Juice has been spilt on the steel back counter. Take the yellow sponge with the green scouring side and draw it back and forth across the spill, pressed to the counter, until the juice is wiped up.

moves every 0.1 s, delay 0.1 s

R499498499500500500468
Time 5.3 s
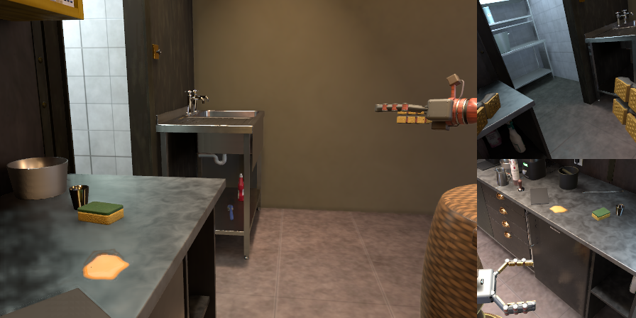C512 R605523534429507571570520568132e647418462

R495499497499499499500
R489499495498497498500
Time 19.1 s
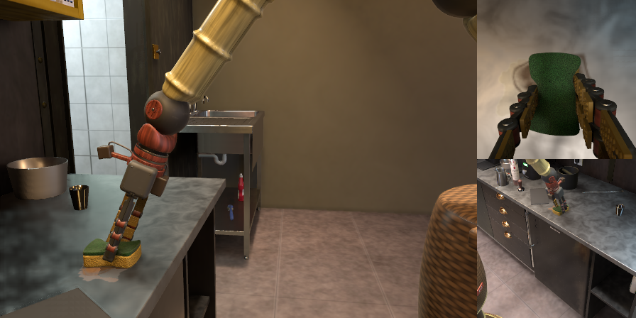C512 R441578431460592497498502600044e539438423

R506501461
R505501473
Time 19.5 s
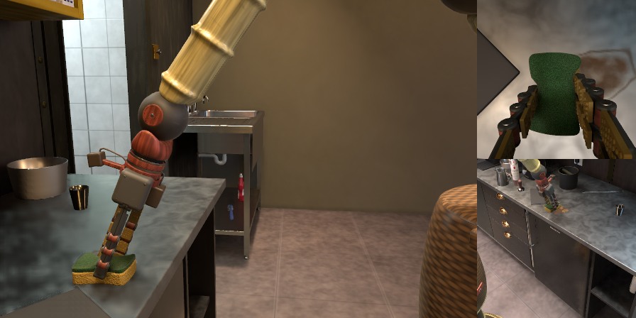C512 R442578417460592498498502600044e539436415

R503501536
R503501548
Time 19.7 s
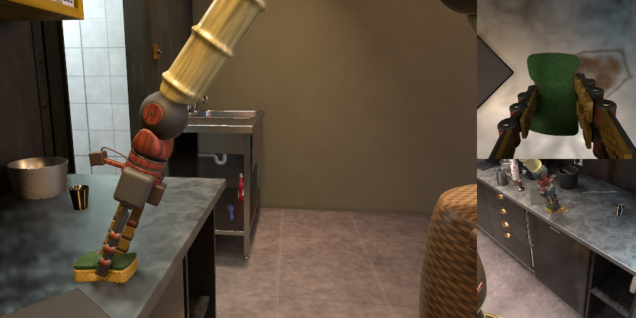C512 R442578422461592497498502600044e540436416

R503501553
R503501552
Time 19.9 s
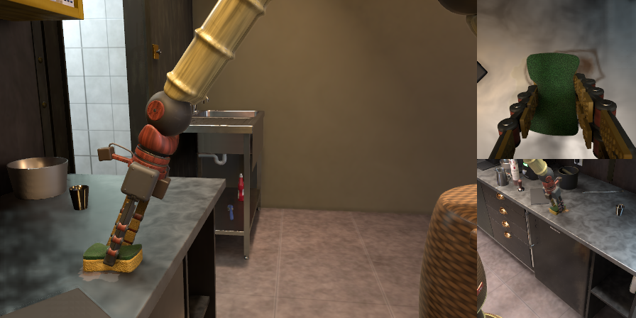C512 R442578433461592497498503600044e540437422

R504501543
R503501531
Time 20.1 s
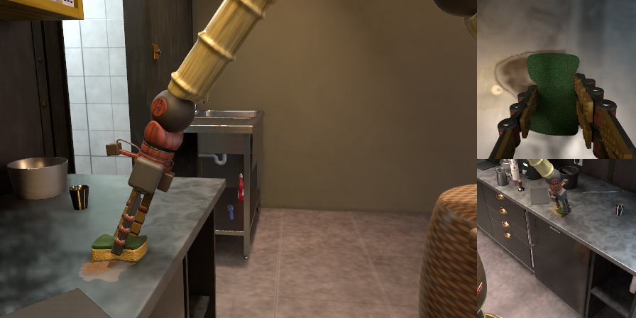C512 R442578443461592496498503600044e540438428

R503501516
hold
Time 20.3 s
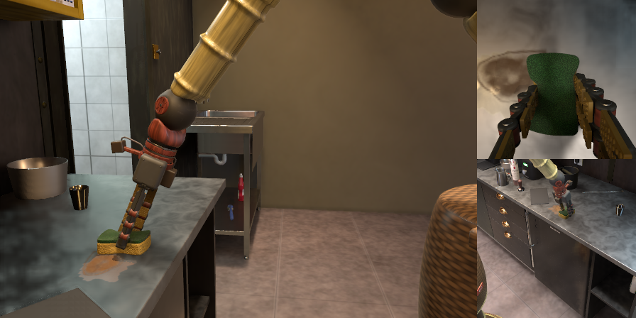C512 R442578449461592496498503600044e541439431

R502501501
hold
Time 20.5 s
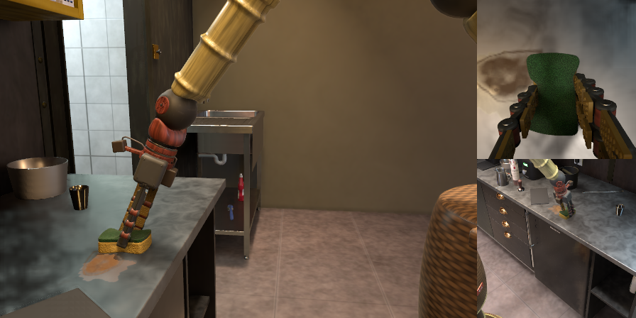C512 R442578449461592497498503600044e541439432

R502500502
R501494503501501500500
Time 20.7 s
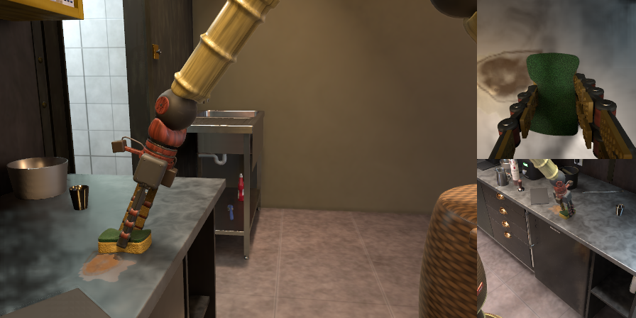C512 R442578449461592497498503600044e541439432

R498488507501502500500
R490481518500504500500
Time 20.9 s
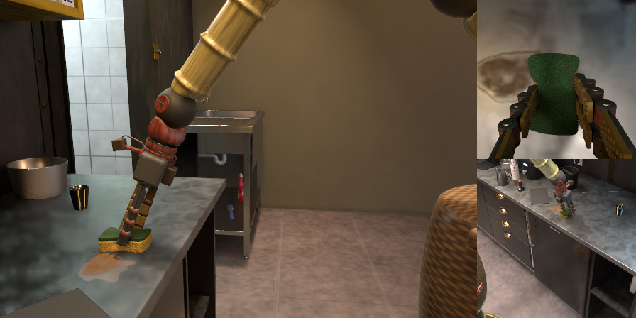C512 R442576450461592498499502600044e541438432

R482478530500506500500
R476481539500507500500
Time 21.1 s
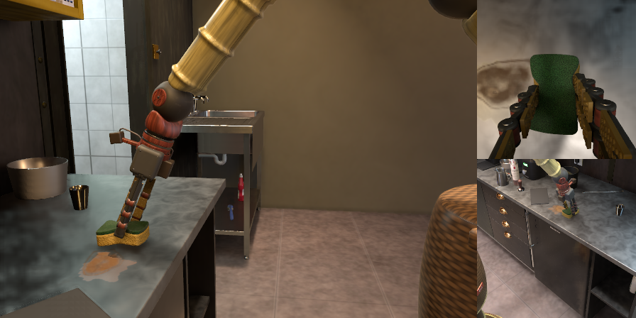C512 R439573455461592499502502600044e542438433

R474489541500508500500
R473495543500508500500
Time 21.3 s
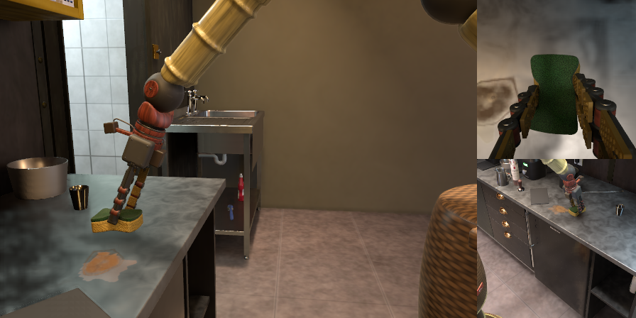C512 R434570463461592501508503600044e540440436

R472498543501507501500
R473502541501507501500
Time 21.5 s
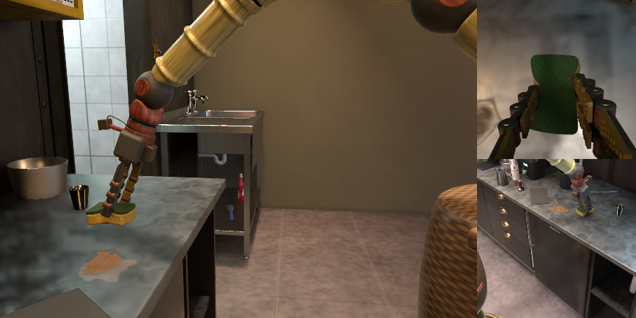C512 R427569473462592503513503599044e538445440

R476506538501507501500
R481511531501506501500
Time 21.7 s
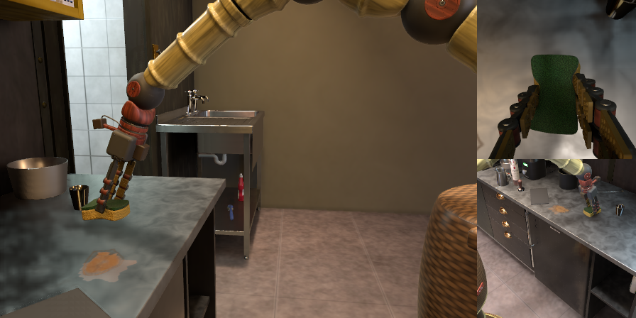C512 R421570482462592505519502598044e535452444

R486514523501505501500
R493512512
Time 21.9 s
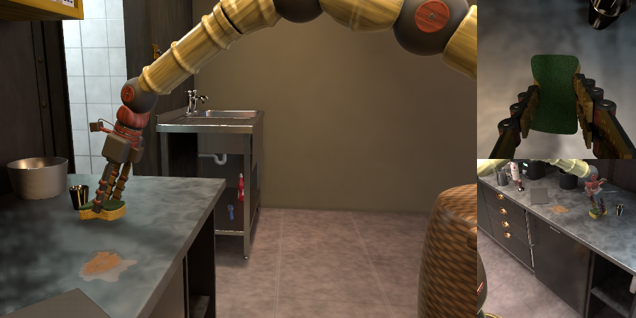C512 R418574488462592507523502597044e532459447

R498508504
R501503500
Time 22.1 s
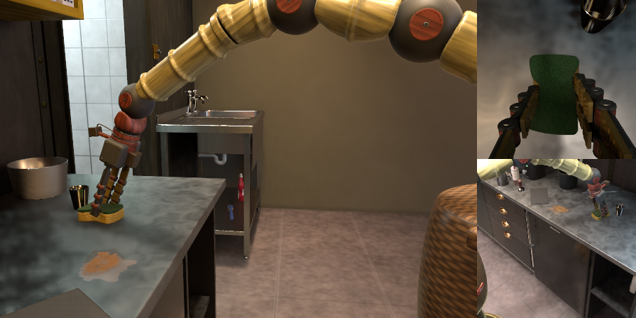C512 R416576491462592507524502597044e530465449

hold
hold
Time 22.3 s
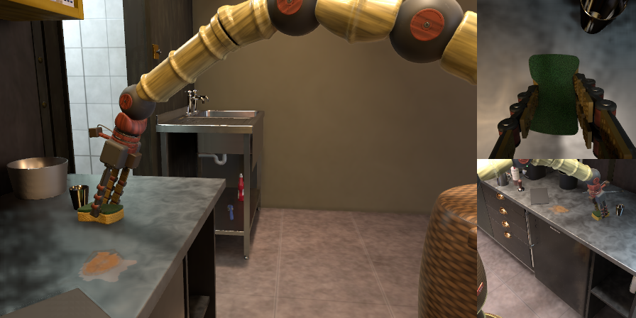C512 R416577491462592508524502597044e530465449

R501501500500500500540
R502501499500500500540
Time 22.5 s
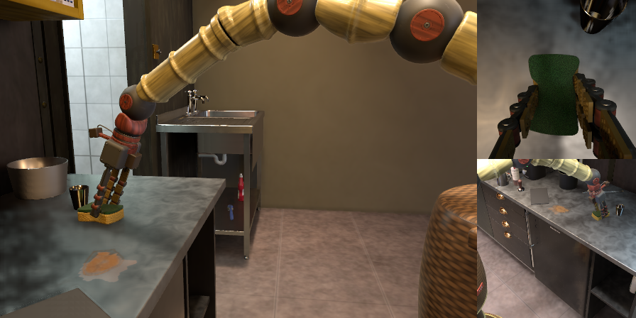C512 R416577491462592508524502597044e530466449

R502500499500500500540
R502500499500500500540
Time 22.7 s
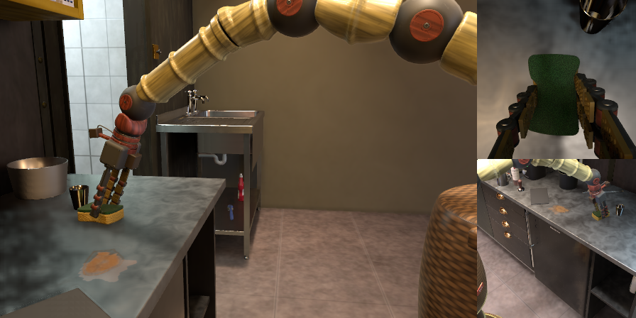C512 R416577491462592508524502597050e530466449

R502500499500500500540
R502499499500500500540
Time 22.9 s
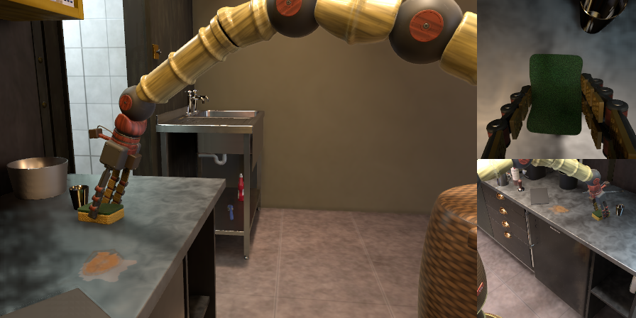C512 R416577491462592508524502597063e530466449

hold
hold
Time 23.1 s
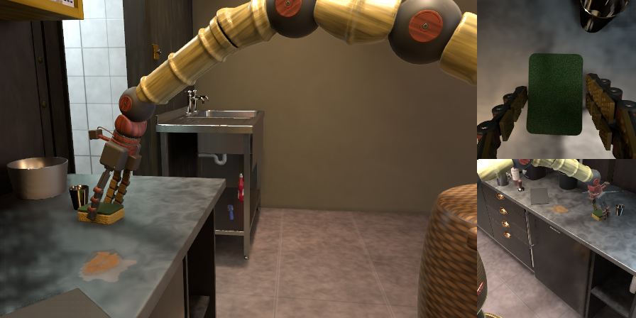C512 R416578491462592508524502597079e530466449

hold
hold
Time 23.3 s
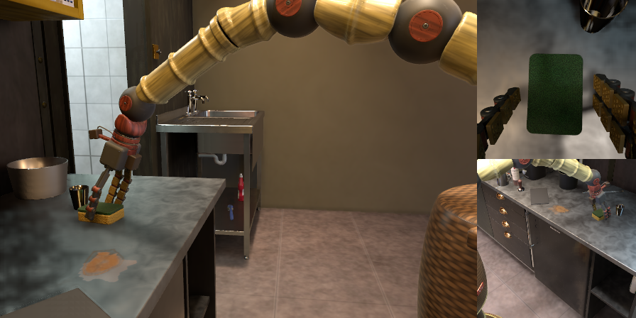C512 R416578491462592508524502597096e530466449

R502496499
R504490498
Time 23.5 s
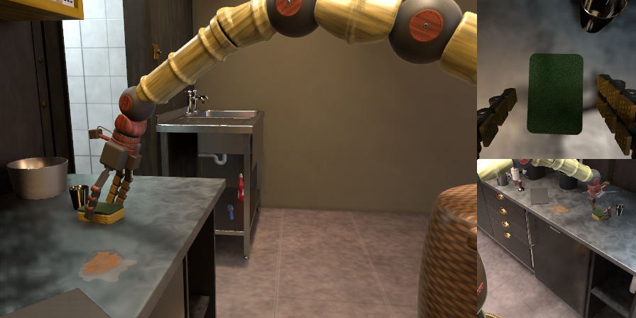C512 R416578491462592508524502597100e530466449

R508482498
R514468497
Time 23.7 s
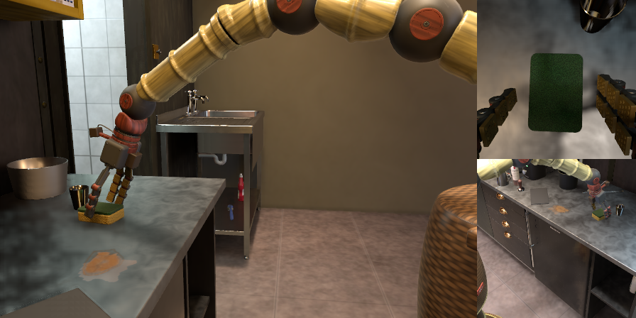C512 R416576491462592508524502597100e530465449

R519457497
R521450496
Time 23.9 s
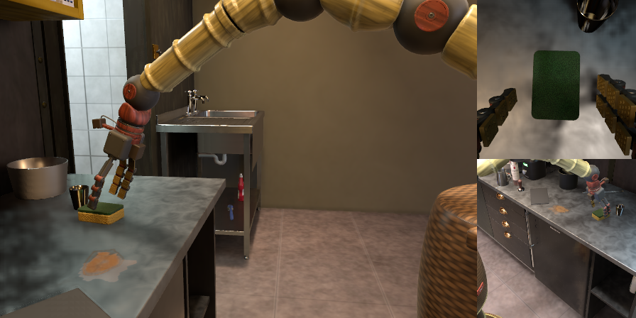C512 R419569490461592508524502597100e533459448

R521452496
R516463497
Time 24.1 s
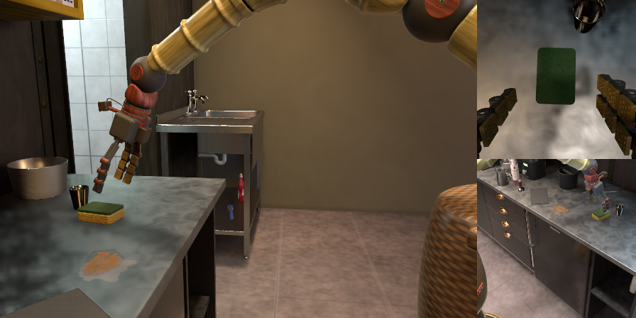C512 R424558489461592508524502597100e537449447

R510476499
R506489500
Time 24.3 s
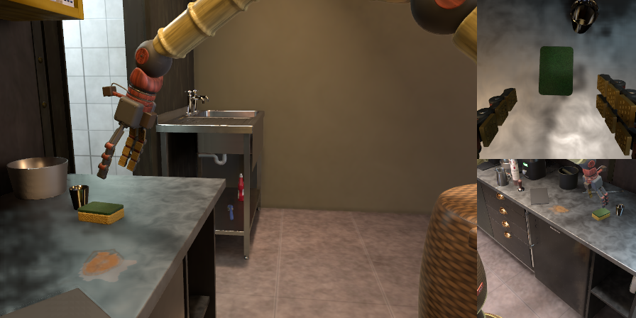C512 R427551489461592508524502597100e541442445

R502494500
hold
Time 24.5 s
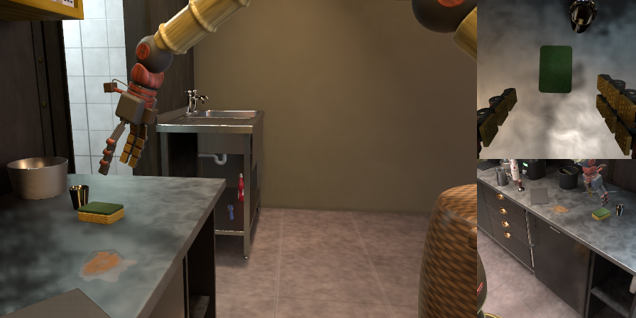C512 R427550489462592508524502597100e542441445

hold
hold
